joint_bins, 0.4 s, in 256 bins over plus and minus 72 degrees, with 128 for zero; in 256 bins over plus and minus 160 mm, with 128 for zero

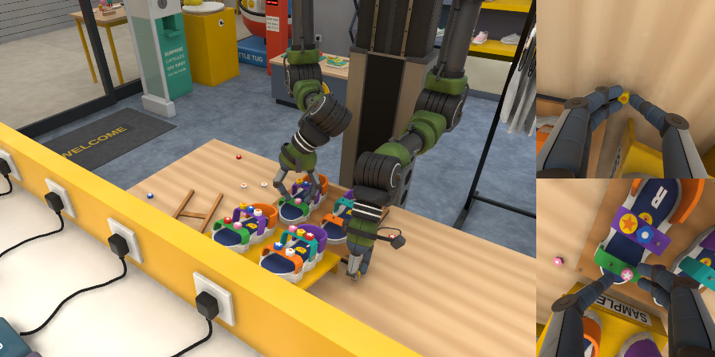R joints -42 6 98 -42 -105 -94, 433 5 78, 1 0 -100, -58 81 0, 31, tips 0 -24 145, 12 23 146, -12 24 147. L joints -2 -2 98 -8 -56 -167, 520 221 17, 0 0 -100, 99 15 0, 8, tips 0 13 145, 12 -12 146, -12 -11 147. Torso joints 730. Base. Camera 1102 439 691, -64 -51 -57, -60 80 -3

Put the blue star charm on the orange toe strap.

137 126 137 126 123 130 64 128 128 128 128 128 128 128 128 128 123 121 146 124 119 129 0 128 128 128 128 128 128 128 128 128 128 128 128 128
